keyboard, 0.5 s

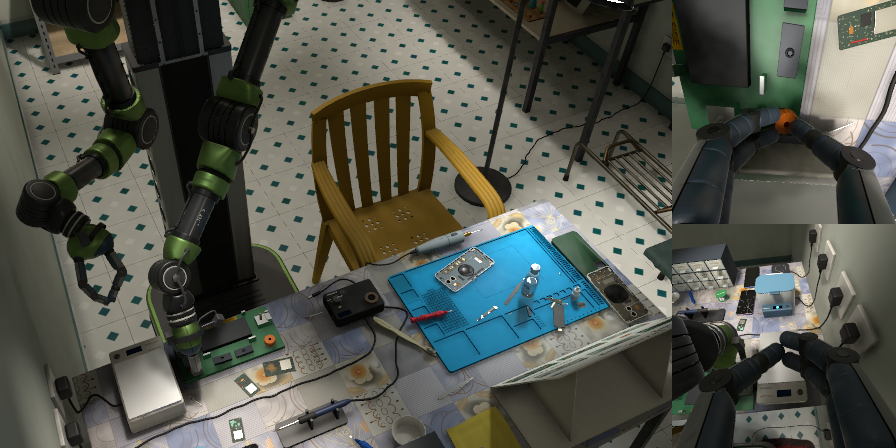R -446 1133 895, 34 58 -74, -91 0 -42, 0, tips 0 -8 144, 12 5 146, -12 4 146. L -299 1354 883, 0 100 0, 42 0 -91, 9, tips 0 14 145, 12 -12 146, -12 -12 146. Base. Camera 1398, 1 72 70, 100 -1 0

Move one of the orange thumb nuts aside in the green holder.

R> thumb 0 11 -6 index 0 -8 -4 middle 0 -8 -4 L> d1 w1 z24 thumb 0 20 4 index 0 -17 3 middle 0 -16 2
